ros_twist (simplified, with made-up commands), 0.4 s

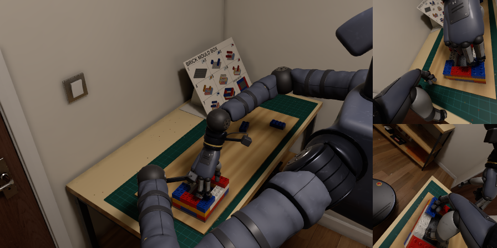R 409 123 103, 3 -21 -98, -14 97 -21, 48, tips 15 15 124, 24 78 125, 7 78 125, -10 40 67, -21 39 59. L 480 280 106, 0 0 -100, -77 64 0, 76, tips 15 -1 124, 24 -92 126, 6 -92 125, -10 -40 66, -22 -39 60. Camera -77 727 852, 58 -60 -55, -73 -68 -4

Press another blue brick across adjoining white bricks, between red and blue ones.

right_twist: {linear: {x: 0.029, y: -0.214, z: 0.000}, angular: {x: 0.07, y: 0.01, z: -0.02}}
right_gripper: {position: 0.048}
right_thumb: {thumb_x: 0.000, thumb_y: 0.000, thumb_z: 0.000}
right_index: {index_x: 0.000, index_y: 0.000, index_z: 0.000}
right_middle: {middle_x: 0.000, middle_y: 0.000, middle_z: 0.000}
right_ring: {ring_x: 0.000, ring_y: 0.000, ring_z: 0.000}
right_little: {little_x: 0.000, little_y: 0.000, little_z: 0.000}
left_twist: {linear: {x: 0.000, y: 0.000, z: 0.000}, angular: {x: 0.00, y: 0.00, z: 0.00}}
left_gripper: {position: 0.076}
left_thumb: {thumb_x: 0.000, thumb_y: 0.000, thumb_z: 0.000}
left_index: {index_x: 0.000, index_y: 0.000, index_z: 0.000}
left_middle: {middle_x: 0.000, middle_y: 0.000, middle_z: 0.000}
left_ring: {ring_x: 0.000, ring_y: 0.000, ring_z: 0.000}
left_little: {little_x: 0.000, little_y: 0.000, little_z: 0.000}
